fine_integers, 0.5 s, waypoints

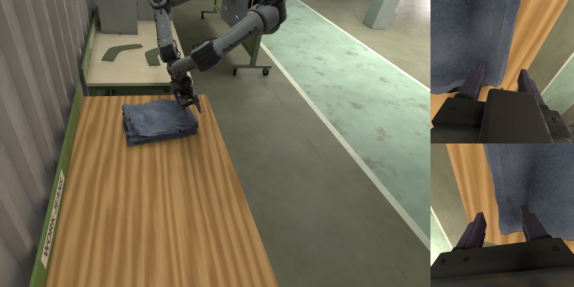R 274 -72 916, -31 0 -95, 95 -1 -31, 62. L 273 72 911, -32 0 -95, -95 1 32, 62. Base. Camera 782 1282 1810, -37 -67 -64, -91 40 12
27402,-7173,91570,-20574,-20421,3261,6156,27323,7174,91133,20411,-20534,-3380,6228,0,0,0

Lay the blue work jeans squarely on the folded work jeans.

30277,-7502,95932,-20886,-20676,1819,7356,28917,7210,95263,20886,-21061,-2800,7706,-11,3,0
